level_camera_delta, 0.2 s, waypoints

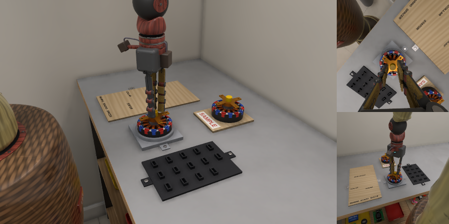R -42 385 671, 0 100 0, 34 0 94, 28. Camera 471, 0 51 86, 100 1 0

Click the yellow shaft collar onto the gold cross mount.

R500450500500500499500
